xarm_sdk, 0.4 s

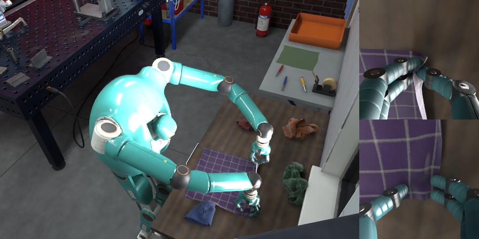R 582 -94 797, 1 0 -100, 100 8 1, 31, tips 0 -24 145, 12 24 146, -12 24 146. L 561 184 810, 0 0 -100, 100 0 0, 0, tips 0 4 142, 12 -4 144, -12 -5 145. Base. Camera 658 -836 2078, -33 63 -70, 91 42 -4
right.set_servo_cartesian([582.3, -93.8, 796.7, 179.7, 0.2, 94.7])
right.set_gripper_position(207)
right.move_thumb(0.0, -24.1, 144.8)
right.move_index(11.5, 23.7, 146.0)
right.move_middle(-11.5, 23.5, 146.0)
left.set_servo_cartesian([560.5, 183.7, 810.5, 180.0, 0.0, 89.8])
left.set_gripper_position(0)
left.move_thumb(0.0, 3.7, 142.2)
left.move_index(11.5, -4.2, 143.7)
left.move_middle(-11.5, -4.9, 144.9)
base.move(0.0, 0.0, 0.0)

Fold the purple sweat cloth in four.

right.set_servo_cartesian([578.3, -93.8, 795.1, 179.7, 0.2, 94.6])
right.set_gripper_position(0)
right.move_thumb(0.0, 1.7, 136.2)
right.move_index(11.5, 2.0, 140.0)
right.move_middle(-11.5, 1.9, 140.0)
left.set_servo_cartesian([560.8, 183.7, 810.9, 180.0, 0.0, 89.7])
left.move_thumb(0.0, -12.3, 132.6)
left.move_index(11.5, 6.9, 138.5)
left.move_middle(-11.5, 8.2, 137.3)
base.move(0.0, 0.1, 0.0)
